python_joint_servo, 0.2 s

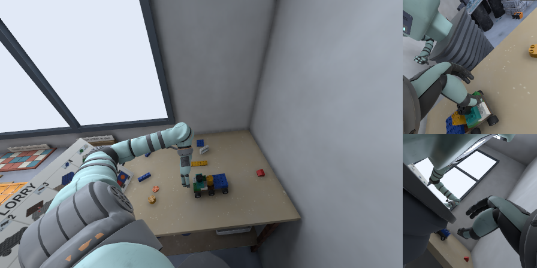R joints -33 33 -11 136 136 -58 -81, 198 -101 157, 29 82 -50, 17 47 87, 35, tips 13 16 104, 18 63 106, 4 64 105. L joints 14 69 -16 110 148 -123 -58, 297 341 111, 1 0 -100, 67 74 0, 41, tips 12 -13 104, 20 -66 105, 5 -66 105. Torso joints 283. Base. Head 40 35. Camera 102 58 624, 58 53 -63, 64 -77 -5
right.servo_j([-0.572, 0.573, -0.195, 2.367, 2.379, -1.015, -1.409])
right.gripper.move(0.035)
right.move_thumb(0.013, 0.016, 0.104)
right.move_index(0.018, 0.063, 0.106)
right.move_middle(0.004, 0.064, 0.105)
left.servo_j([0.253, 1.207, -0.278, 1.915, 2.575, -2.149, -1.014])
left.gripper.move(0.041)
left.move_thumb(0.012, -0.013, 0.104)
left.move_index(0.020, -0.066, 0.105)
left.move_middle(0.005, -0.066, 0.105)
torso.move(0.283)
base.move(0.000, 0.000, 0.000)
head.move(0.698, 0.612)

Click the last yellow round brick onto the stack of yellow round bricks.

right.move_thumb(0.013, 0.015, 0.104)
left.servo_j([0.026, 1.245, -0.139, 1.951, 2.546, -2.133, -1.125])
left.move_middle(0.006, -0.066, 0.105)
